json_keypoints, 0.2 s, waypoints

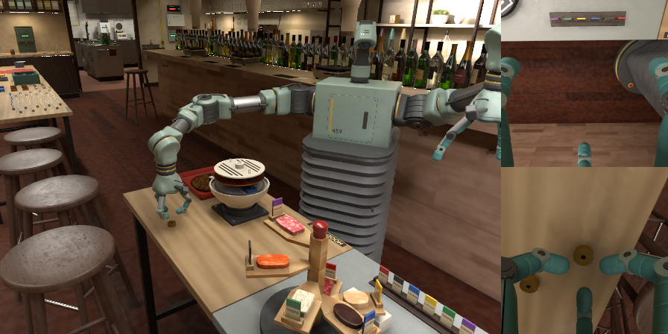R 570 -450 825, 0 0 -100, 69 -72 0, 36, tips 0 -26 133, 22 13 132, -23 13 132. L 527 363 1141, 0 0 -100, 0 -100 0, 142, tips 0 82 147, 71 -41 147, -71 -41 147. Base. Camera 1375 259 1411, -82 -43 -37, -46 89 0
{"right": {"points": [569.5, -449.5, 944.7, 550.1, -429.4, 824.7, 589.0, -469.8, 824.7], "thumb": [0.0, -26.1, 132.8], "index": [22.4, 12.9, 132.2], "middle": [-22.8, 13.1, 132.4]}, "left": {"points": [526.6, 363.5, 1261.1, 526.6, 282.3, 1141.2, 526.5, 444.4, 1141.0], "thumb": [0.0, 82.0, 146.6], "index": [71.1, -41.0, 146.5], "middle": [-71.1, -41.0, 146.5]}, "base": [0.0, 0.0, 0.000]}

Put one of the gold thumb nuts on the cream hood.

{"right": {"points": [569.5, -449.5, 920.4, 550.1, -429.4, 800.4, 588.8, -469.7, 800.4], "thumb": [0.0, -26.0, 132.8], "index": [22.4, 13.0, 132.1], "middle": [-22.4, 13.2, 132.3]}, "left": {"points": [527.0, 363.5, 1260.8, 526.9, 282.3, 1140.9, 526.8, 444.4, 1140.8]}}
